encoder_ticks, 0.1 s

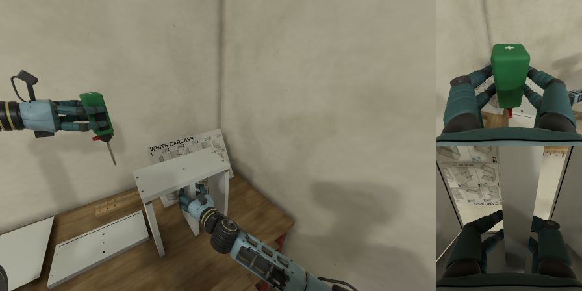R joints 25 22 -45 101 -32 -27 -27, 622 -22 203, 92 39 -1, -39 92 0, 10, tips 19 -12 130, 19 15 130, -19 15 131, -19 -12 130. L joints 68 18 3 72 -103 88 -127, 640 186 502, 48 -86 -19, -87 -49 0, 34, tips 19 24 130, 19 -26 130, -19 -25 130, -19 25 131. Torso joints 749. Base. Head -14 28. Camera 146 -21 637, 86 -21 -47, -24 -97 0
2327,2299,1532,3194,1683,1746,1736,10,19,-12,130,19,15,130,-19,15,131,-19,-12,130,2823,2256,2081,2871,878,3054,600,34,19,24,130,19,-26,130,-19,-25,130,-19,25,131,749,0,0,2048,1889,2364

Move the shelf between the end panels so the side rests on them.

2344,2293,1531,3167,1694,1765,1740,0,19,23,108,19,-34,72,-19,-37,73,-19,36,77,2823,2259,2081,2873,878,3054,601,19,19,-17,104,19,29,85,-19,30,84,-19,-30,84,749,0,0,2048,1888,2364
